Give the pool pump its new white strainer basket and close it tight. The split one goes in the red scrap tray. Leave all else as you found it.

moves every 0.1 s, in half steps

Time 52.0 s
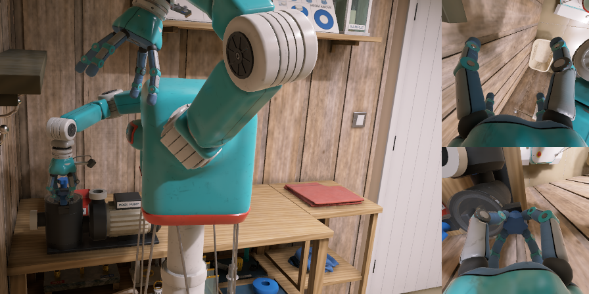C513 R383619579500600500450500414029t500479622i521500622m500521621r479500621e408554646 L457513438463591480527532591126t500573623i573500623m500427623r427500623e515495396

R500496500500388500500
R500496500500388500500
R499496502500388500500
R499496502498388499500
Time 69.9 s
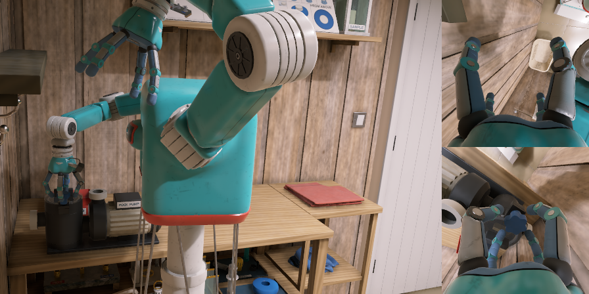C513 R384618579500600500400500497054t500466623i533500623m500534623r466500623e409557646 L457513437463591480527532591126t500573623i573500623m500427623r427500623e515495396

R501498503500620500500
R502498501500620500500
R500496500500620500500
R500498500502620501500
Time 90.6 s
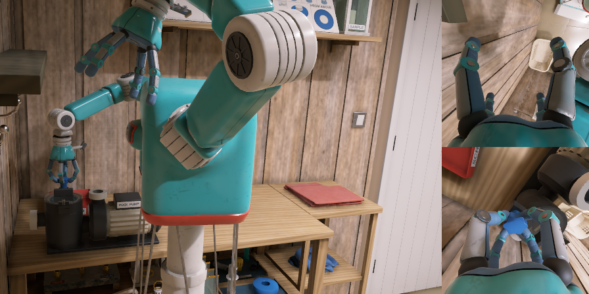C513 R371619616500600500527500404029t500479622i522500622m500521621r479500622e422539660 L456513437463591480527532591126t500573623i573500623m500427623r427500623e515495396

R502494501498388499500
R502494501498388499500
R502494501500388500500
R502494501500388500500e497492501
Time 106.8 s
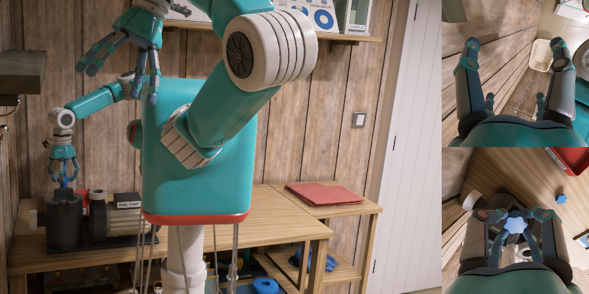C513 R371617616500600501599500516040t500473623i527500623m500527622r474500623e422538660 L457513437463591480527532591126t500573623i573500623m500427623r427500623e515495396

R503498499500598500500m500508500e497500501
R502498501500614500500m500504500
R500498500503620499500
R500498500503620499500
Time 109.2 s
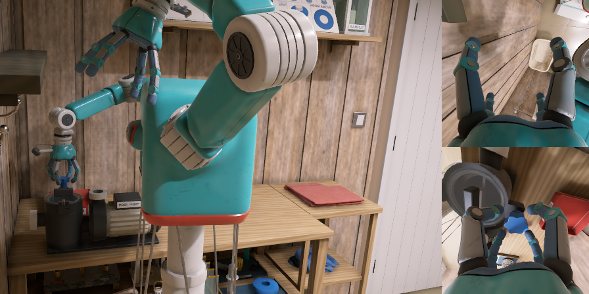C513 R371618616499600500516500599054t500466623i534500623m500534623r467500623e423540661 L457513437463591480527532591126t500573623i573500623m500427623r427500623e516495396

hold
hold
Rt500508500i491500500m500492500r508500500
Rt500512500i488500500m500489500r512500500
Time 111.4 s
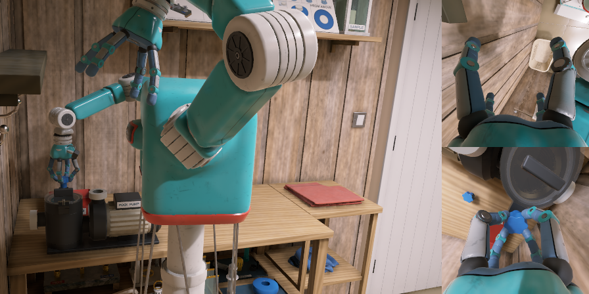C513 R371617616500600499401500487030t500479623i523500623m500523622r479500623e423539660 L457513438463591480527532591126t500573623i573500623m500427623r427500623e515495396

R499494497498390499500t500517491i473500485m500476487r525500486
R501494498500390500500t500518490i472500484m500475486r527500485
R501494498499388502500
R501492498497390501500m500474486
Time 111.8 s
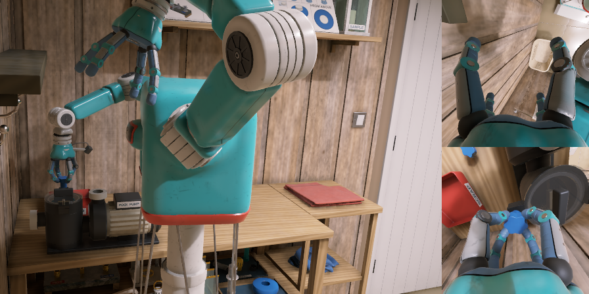C513 R371617616500600500434500425029t500480622i522500623m500522622r479500623e422539660 L456513438463591480527532591126t500573623i573500623m500427623r427500623e515495396

R501492498498390499500
R502492496500390500500
R502492496500390500500
R502492496498390499500e496494500
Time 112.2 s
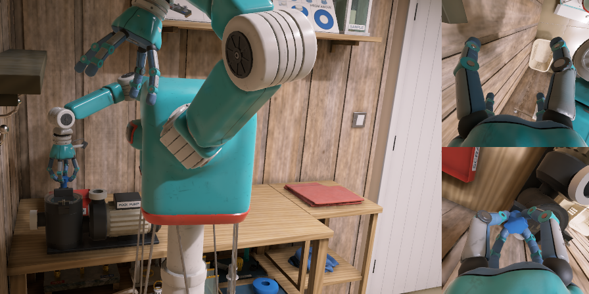C513 R371617616500600500520500402029t500480622i522500623m500522622r479500623e422539660 L456513438463591480527532591126t500573623i573500623m500427623r427500623e515495396

R503492497498390499500e499490497
R503492497498390499500
R503490499500390500500
R503490499500390500500
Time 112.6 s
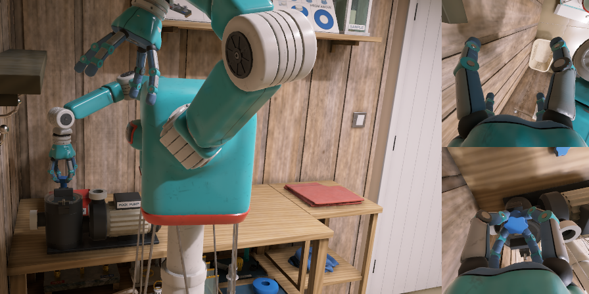C513 R370617616500600500585500447029t500480622i522500623m500522622r479500623e422538660 L456513438463591480527532591126t500573623i573500623m500427623r427500623e515495396

R503490499500390500500
R504492500498390499500
R502498501498414499500t500518490i471500483m500473484r527500484
R502500501500458500500
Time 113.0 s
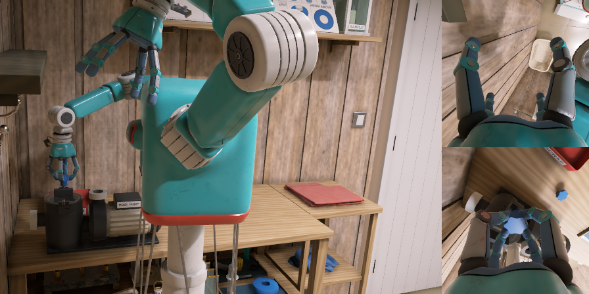C513 R371616616500600500598500520029t500480622i522500623m500523622r479500622e422537660 L457513437463591480527532591126t500573623i573500623m500427623r427500623e515495396

Rt500516492i474500486m500476487r524500487
Rt500513494i479500489m500481490r520500490
Rm500480490
hold
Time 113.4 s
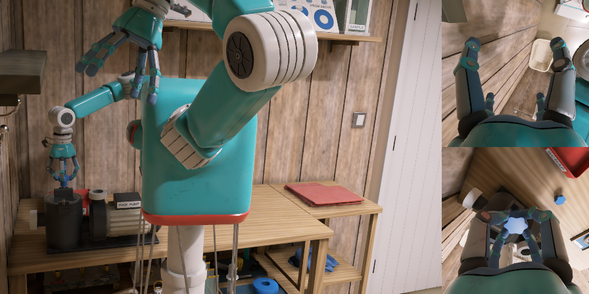C513 R371616616499600501597500525030t500480622i523500623m500523622r479500623e422537660 L457513437463591480527532591126t500573623i573500623m500427623r427500623e515495396

Re506518502 Le500500500
Re509534504
Re511540505
R500496500e510544502
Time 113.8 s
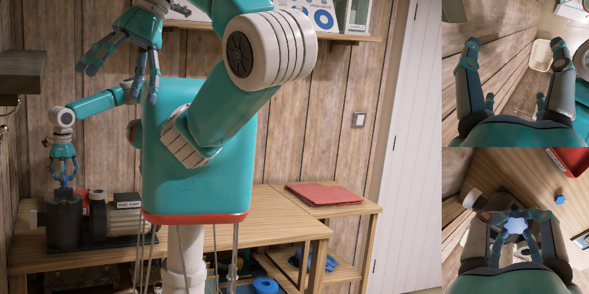C513 R371616616500600501597500524030t500480622i523500623m500523622r479500623e424543661 L457513437463591480527532591126t500573623i573500623m500427623r427500623e515495396

R500496500e514546504
Re513546501
Re513550499
Re513556495
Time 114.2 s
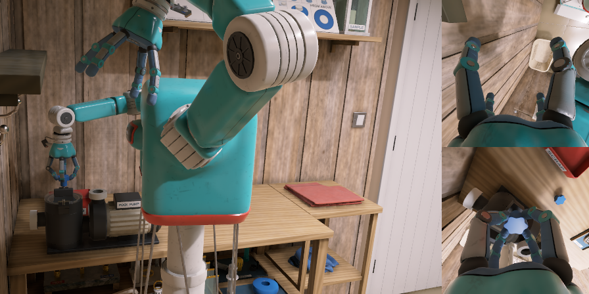C513 R371616616500600501597500525030t500480622i523500623m500523622r479500623e426553661 L457513437463591480527532591126t500573623i573500623m500427623r427500623e516495396

R499498502e514558493
Re512560488
Re512560486
R501496503e510548487
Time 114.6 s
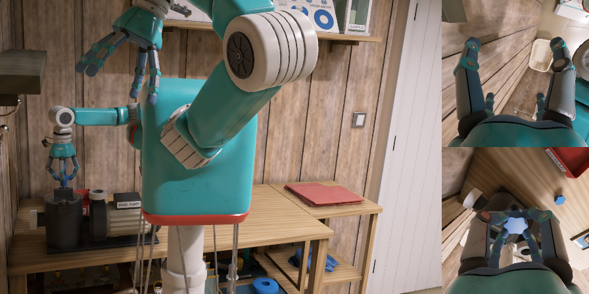C513 R371616616500600500597500525030t500480622i523500623m500523622r479500623e429566659 L457513437463591480527532591126t500573623i573500623m500427623r427500623e516495396

Re506526492
hold
Rt500515493i476499488m501477488r523499488
Rt500517491i473499485m501475486r526499486
Rt500519490i471499483m501472484r528499484
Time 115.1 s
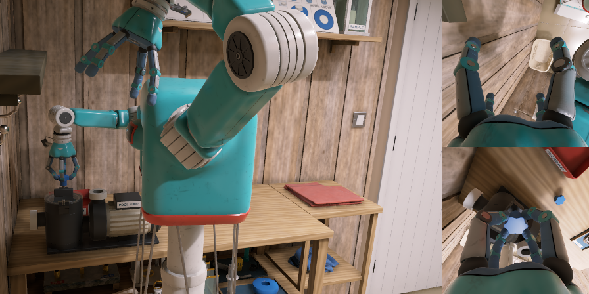C513 R371616616500600500597500525029t500480622i522500623m500522622r479500622e430569658 L457513437463591480527532591126t500573623i573500623m500427623r427500623e516495396

R502486501e498484506
R504468502e495462513
R517456516502506505500m501473484e514450528
R540454534504518512500t500516492i475499487m501477487r524499487e550454540
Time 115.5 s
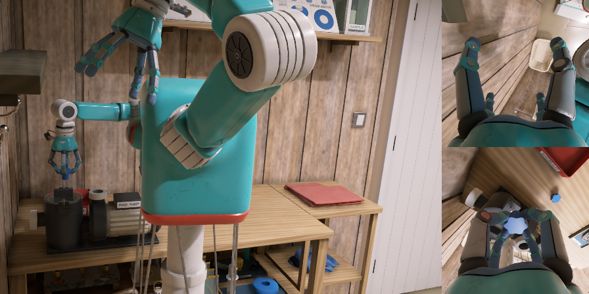C513 R373610618497600502598502521029t500480622i522500623m500522622r479500622e431563661 L456513437463591480527531591126t500573623i573500623m500427623r427500623e515495396

R561468547503532519500t500513494i479499490m501481490r519499490e583462545
R571486553503544523500i479499490e601462544
R572500556505552524500i479499490m501480490e608472536
R573512559506558522500t500515492i476499487m501477488r523499488e614496523
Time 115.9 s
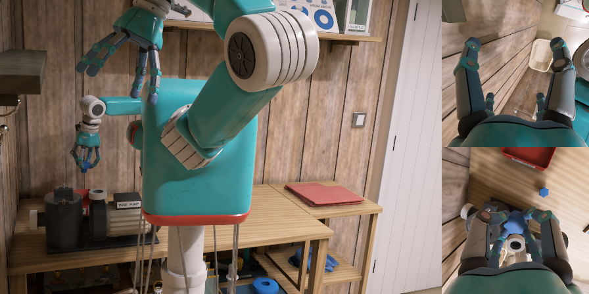C513 R387608630482598508597519488030t500480622i522500623m500523622r479500622e451555670 L457513438463591480527532591126t500573623i573500623m500427623r427500623e516495396

R576522562502562520500t500519490i472499484m501473485r527499485e624518510
R577538565498566514500i470499483m501472484r529499484e617536495
R573552563495568507500t500519489m501472483r529499483
R564568555492568503500i470499483
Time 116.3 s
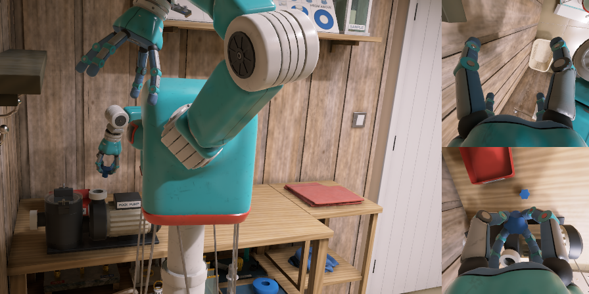C513 R403617644479597516577526442029t500480622i522500623m500522622r479500622e476561670 L457513438463591480527532591126t500573623i573500623m500427623r427500623e516495396

R555578549488568502500t500517492i474499486m501475487r525499487
R551584545486568498500t500513494i478499489m501479490r520499490
R551586545482568492500i478499489m501479490r521499490e548556464
R548588542479568489500m501479490r521499490
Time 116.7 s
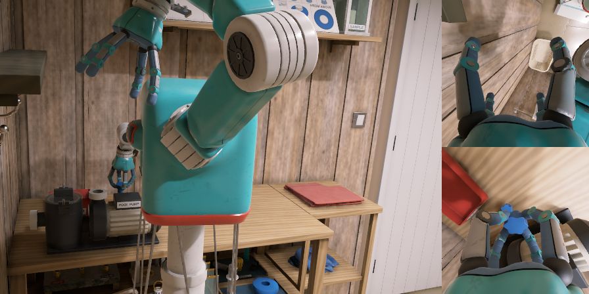C513 R413634653488598513545517412030t500480622i522500623m500523622r479500622e490573663 L457513437463591480527532591126t500573623i573500623m500427623r427500623e516495396

R544590540477566488500m501479490r521499490
R534590532481552488500
R525588523487536490500t500515493i477499489m501478489r522499489
R514572512493520495500t500516492i474499487m501476487r524499487
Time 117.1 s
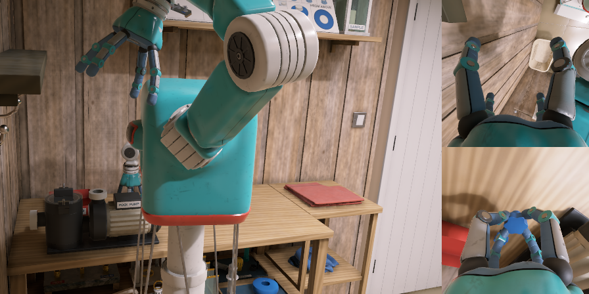C513 R422657660500600500505500400030t500480622i522500623m500523622r479500623e492582657 L457513438463591480527532591126t500573623i573500623m500427623r427500623e516495396

R505556504t500518491i472499485m501473485r527499485e493530480
R500534500t500519490i471499483m501472484r528499484
R500520500t500516492i475499487m501476487r524499487
R500508500500500500500t500513494i479499490m501480490r520499490
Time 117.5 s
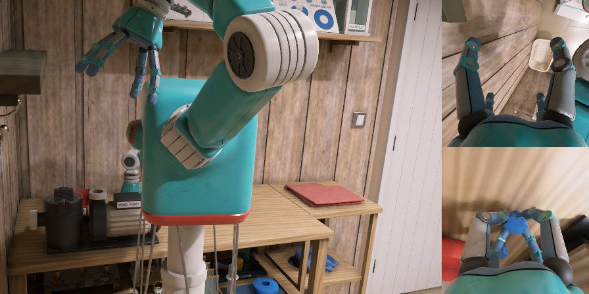C513 R422664660500600500504500400029t500480622i522500623m500522622r479500622e491587654 L457513437463591480527532591126t500573623i573500623m500427623r427500623e516495396

Ri479499490m501481491r519499491
Ri479499490m501481491r519499491
Ri479499490m501481491r520499491
Rt500510495i484499493m501485493r515499493
Rt500503499i494500498m500495498r505500498
Rt500499500i501500500m500501500r499500500
Rt500498500i502500500m500502500r498500500
R500494500t500497500i503500500m500503500r497500500
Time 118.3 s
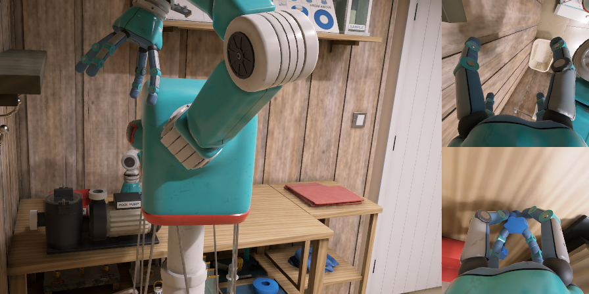C513 R422664660500600500504500400033t500478623i524500623m500524622r477500623e491587654 L457513437463591480527532591126t500573623i573500623m500427623r427500623e516495396

R500478500t500496500i504500500m500504500r496500500
R500456500t500492500i507500500m500507500r493500500
R496432494500496504500m500505500
R491414485501490507500
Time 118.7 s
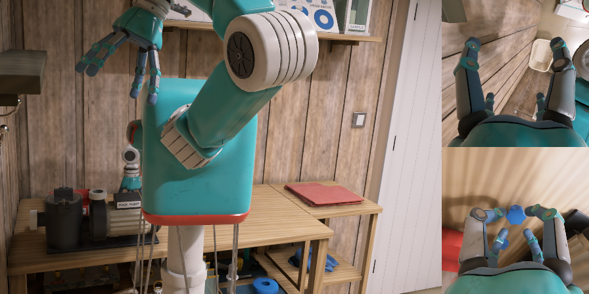C513 R421655659499600500505500400047t500470623i530500623m500530623r471500623e492583656 L457513438463591480527532591126t500573623i573500623m500427623r427500623e516495396

R486402477503480514500m500501501e522464516
R480396470504470521500r499500500e525462513
R476396464504464521500r499500500e521464513
R472400458504462521500
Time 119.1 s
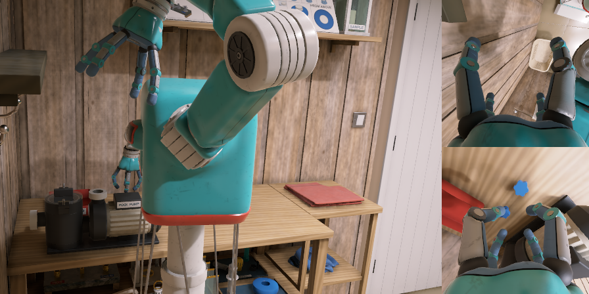C513 R417633653485599502525505403049t500469623i532500623m500532623r469500623e497575660 L457513437463591480527532591126t500573623i573500623m500427623r427500623e516495396

R463410448502462516500
R456422438501460509500
R447438428501460503500
R440452421500462500500
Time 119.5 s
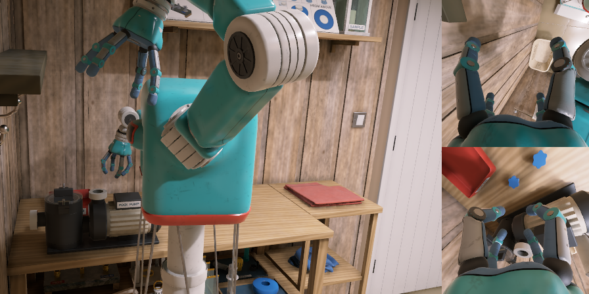C513 R408616640477597497551510415049t500469623i532500623m500531623r468500623e488569665 L457513437463591480527532591126t500573623i573500623m500427623r427500623e516495396

R436464415499462497500e387496522
R437472413500462496500e378498512
R439476416501464492500e368480506
R443478424504468486500e365462502
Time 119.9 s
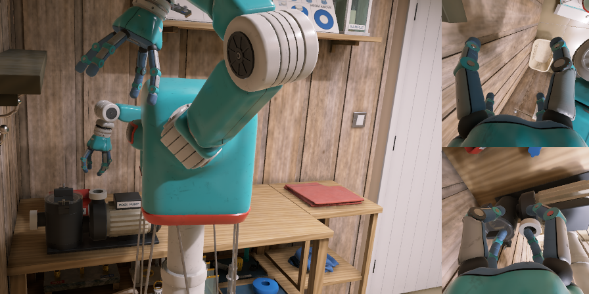C513 R394610621483598493574508433049t500469623i532500623m500531623r468500623e461566668 L457513438463591480527532591126t500573623i573500623m500427623r427500623e515495396

R447480430506470485500
R448480433509472484500
R449484431511474485500
R450494432509478489500e393512445
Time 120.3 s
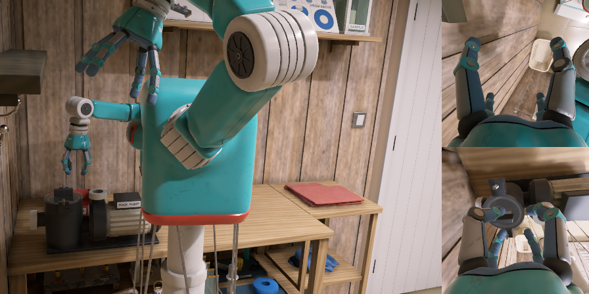C513 R383607606496600497587502450049t500469623i532500623m500531623r468500623e433565661 L457513438463591480527532591126t500573623i573500623m500427623r427500623e516495396

R458506439506486492500e415496454
R475518461e451490473
R491522485500498500500e485500489
R499514497e499504497
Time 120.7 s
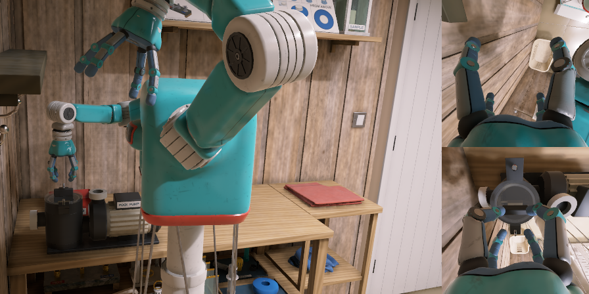C513 R377610597500600501590500456049t500469623i532500623m500531623r468500623e422564655 L456513437463591480527532591126t500573623i573500623m500427623r427500623e516495396

hold
R500498500500500500500
hold
R502500501t500504500i495500500m500495500r504500500
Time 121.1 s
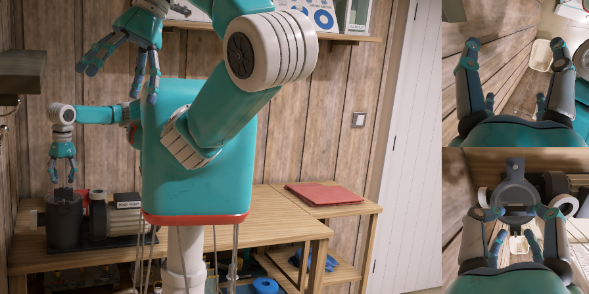C513 R377611597500600500590500456049t500469623i532500623m500531623r468500623e421565654 L457513437463591480527532591126t500573623i573500623m500427623r427500623e516495396

R502514501t500504499i493500498m500493498r506500498
R500528500t500514495i479500492m500478491r521500492
R500536500t500502500i496500499m500495499r504500499
R500538500t500510497i486500495m500486495r514500495
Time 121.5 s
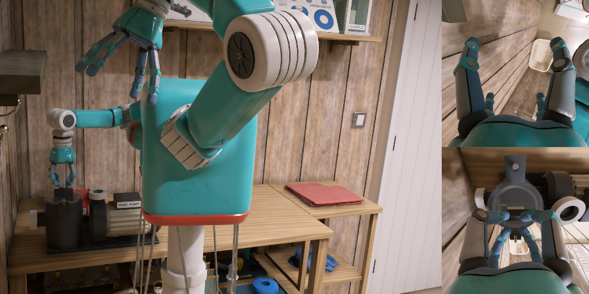C513 R377615597500600500590500456027t500478620i520500620m500518619r480500619e422567654 L457513437463591480527532591126t500573623i573500623m500427623r427500623e516495396

R502532501t500495503i508500504m500510504r492500504
R502522501
R501514503i511500504m500513504r489500504
Ri505500502m500506502r495500502
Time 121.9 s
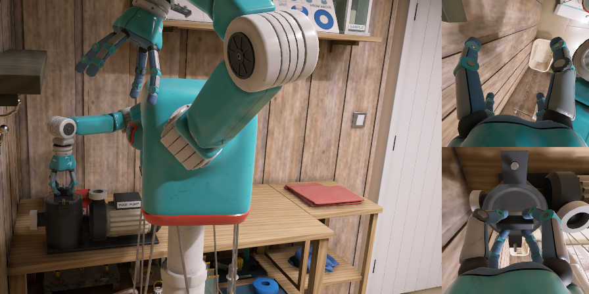C513 R377622597500600500590500456036t500475623i524500622m500524622r476500622e423569654 L457513437463591480527532591126t500573623i573500623m500427623r427500623e516495396

R500498500i502500500m500501500
Rm500499500
Rt500505500i495500500m500495500r505500500
Rm500495500r506500500
Rt500505500i495500500m500495500r506500500
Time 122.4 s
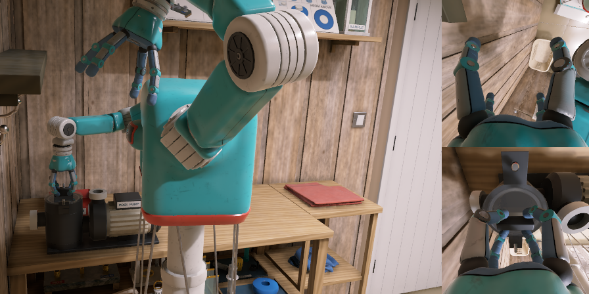C513 R377622597500600500590500456034t500477623i524500623m500524623r476500624e423569654 L457513437463591480527532591126t500573623i573500623m500427623r427500623e516495396

Rt500505500i494500500m500495500r506500500
Rt500505500i494500500m500495500r506500500
Rt500505500i495500500m500495500r506500500
Rt500505500i494500500m500495500r507500500
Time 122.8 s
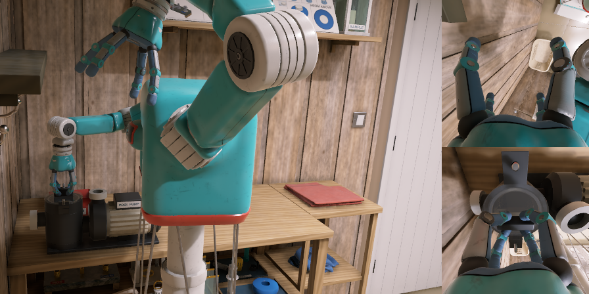C513 R377622597500600500590500456023t500482624i518500624m500519623r481500624e423569654 L457513437463591480527532591126t500573623i573500623m500427623r427500623e516495396

Rt500501500i494500500m500494500r502500499
Rt500507496i490500495m500490495r512500494
Rt500519489i474500483m500475484r528500482
Rt500528480i463500469m500464470r539500468
Rt500529478i462500465m500462466r540500464
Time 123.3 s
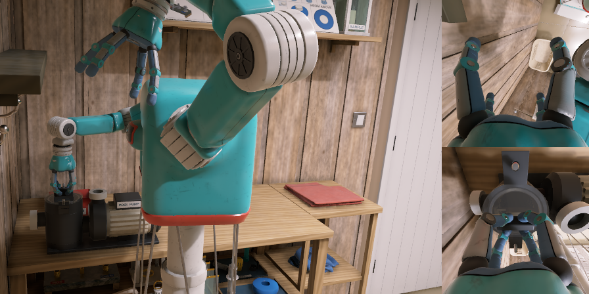C513 R377622597500600500590500456017t500486622i515500623m500516623r484500623e423570654 L457513437463591480527532591126t500573623i573500623m500427623r427500623e516495396

R500494500i463500466m500463467
R502488501t500527480
R500480500
R499464502
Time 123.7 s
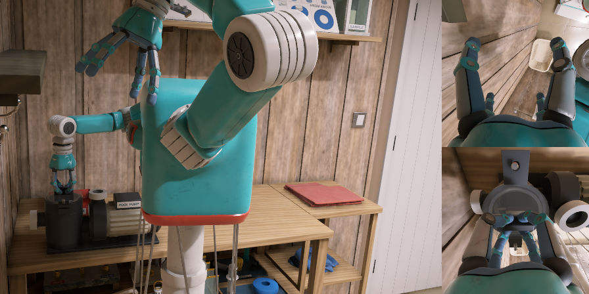C513 R377621597500600500590500456016t500486622i515500623m500516623r484500623e423569654 L457513437463591480527532591126t500573623i573500623m500427623r427500623e516495396

R500448504500502500500
R506444526500508500500
R514450556500520500500
R523468581500544500500
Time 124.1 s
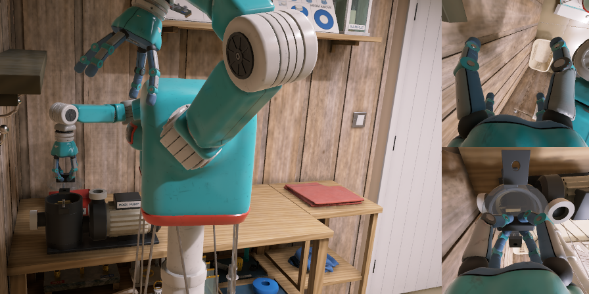C513 R378610603500600500586500449016t500486622i515500622m500516623r484500623e426562658 L456513437463591480527531591126t500573623i573500623m500427623r427500623e516495396

R526486600500568500500
R527496607500586500500
R525500606500596500500e578450537
R525504606503600499500e571452527
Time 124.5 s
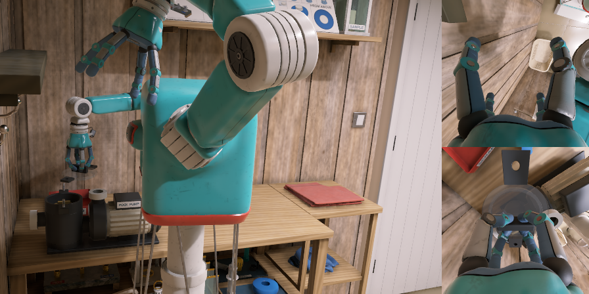C513 R383609626500600499542500409016t500486622i515500622m500516623r484500623e442550669 L457513438463591480527532591126t500573623i573500623m500427623r427500623e516495396

R527508607503600499500
R526516604502598501500
R524530599500598500500
R523546592500598500500
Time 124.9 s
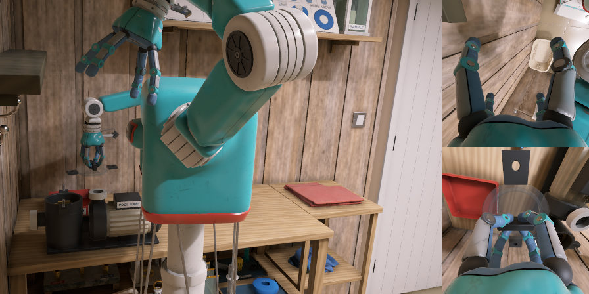C513 R388613648500600500469500405016t500486622i515500622m500516623r484500623e455542672 L457513437463591480527531591126t500573623i573500623m500427623r427500623e515495395

R522560587501600498500
R521568585503600499500
R521570580502598501500
R521570580502598501500
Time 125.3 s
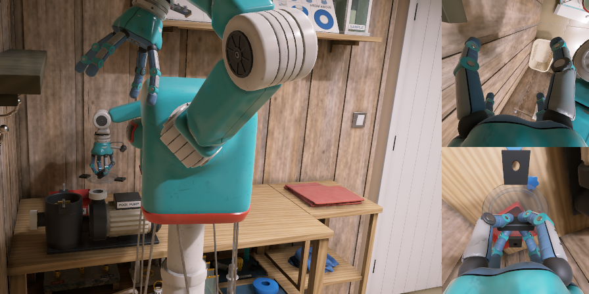C513 R393628667500600500412500452016t500486622i515500622m500516623r484500623e462551672 L457513438463591480527531591126t500573623i573500623m500427623r427500623e515495395

R520570582502600501500
R519570579502598501500
R518574572500590500500t500526481m499462466
R513582557500570500500
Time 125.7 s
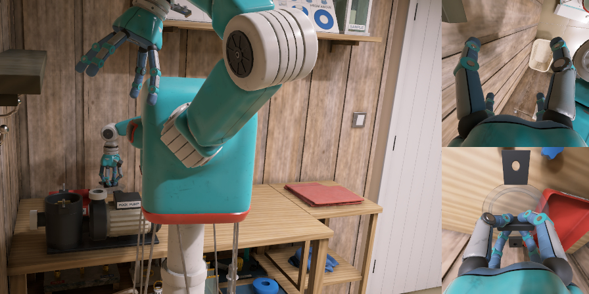C513 R397644684500600500402500522016t500486622i515500622m500516623r484500623e463563669 L457513438463591480527532591126t500573623i573500623m500427623r427500623e515495395

R510584539502548501500
R505572519502524501500
R502554505
R500532500500500500500
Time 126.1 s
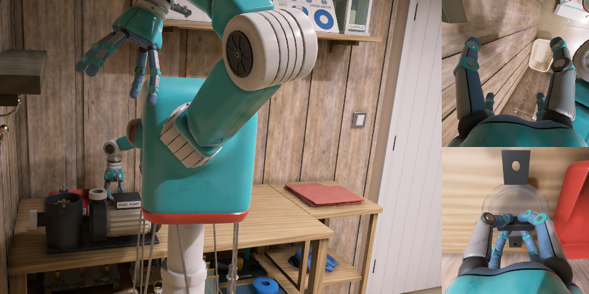C513 R398661690500600500410500544016t500486622i515500622m500516623r484500623e458575664 L457513438463591480527532591126t500573623i573500623m500427623r427500623e515495395

R500518500
R500506500
hold
hold
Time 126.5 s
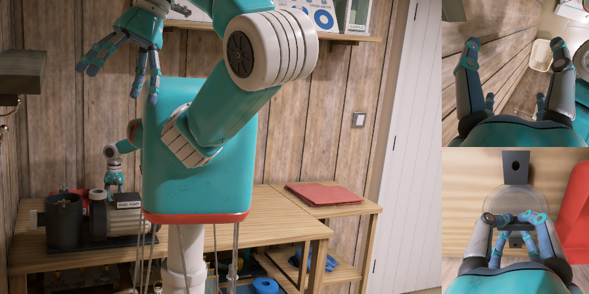C513 R398663690500600500410499543016t500486622i515500623m500516622r485500623e457576663 L457513437463591480527532591126t500573623i573500623m500427623r427500623e515495395

hold
R500502500t500521487i469500477m499469477r532500476
Rt500507496i488500494m500488494r513500494
Rt500499500i501500500m500501500r499500500
R503498499t500498500i502500500m500502500r498500500
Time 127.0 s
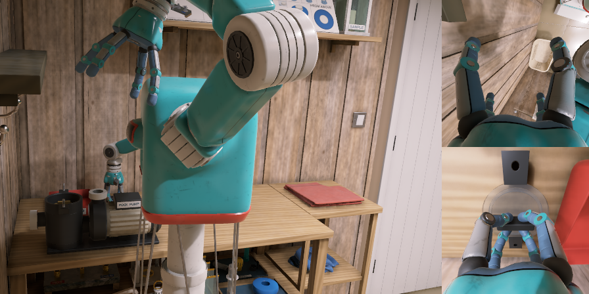C513 R398663690500600501410499543018t500485622i516500623m500516623r483500623e457576663 L457513437463591480527532591126t500573623i573500623m500427623r427500623e515495395

R503480499t500497500i503500500m500503500r497500500
R500456496500500500500t500497500i504500500m500504500r497500500
R495430481505500504500t500493500i507500500m500507500r493500500
R492418458510500508500m500505500r494500499
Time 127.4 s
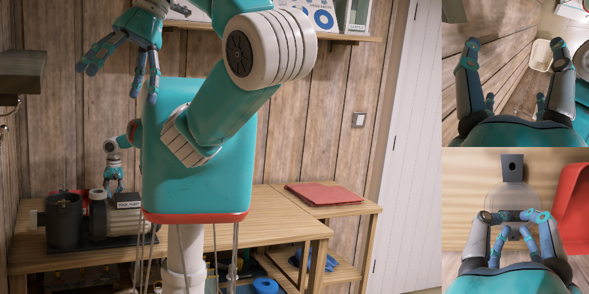C513 R397655688498600502410498543028t500480623i520500623m500521623r479500623e461571666 L457513438463591480527532591126t500573623i573500623m500427623r427500623e515495396

R487420432519500517500r496500499
R482426412527500524500r499500500
R482430404526500530500
R481432401523500533500
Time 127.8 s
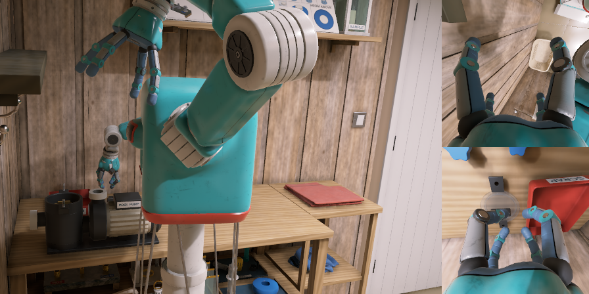C513 R394639671482597519412476541035t500476623i524500623m500524623r475500623e470560671 L457513437463591480527532591126t500573623i573500623m500427623r427500623e515495396

R478432402513500527500
R477432404502500516500
R477434404493498506500
R476436406487498501500
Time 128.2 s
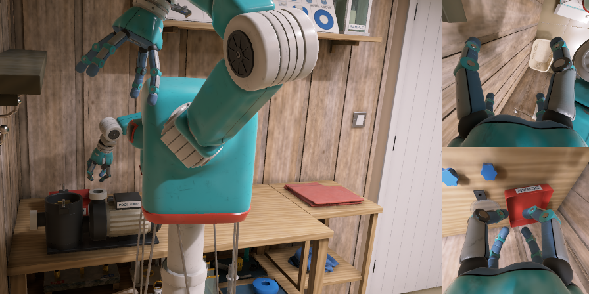C513 R389625650469592522416463539035t500476623i524500623m500524623r476500623e469560671 L457513438463591480527532591126t500573623i573500623m500427623r427500623e515495396

R475444403484498496500
R475454399484498491500
R475466394481498483500
R472478391478500474500
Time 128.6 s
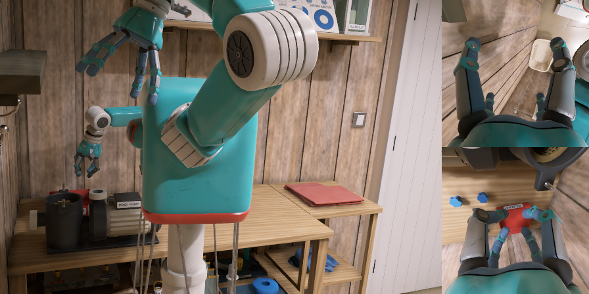C513 R385615631473596512414471542035t500476623i524500623m500524623r476500623e454564668 L457513438463591480527532591126t500573623i573500623m500427623r427500623e515495395

R470486390483500469500
R470488390486500470500e380534444
R474498400492500477500e399520447
R479512420495500485500e424510453
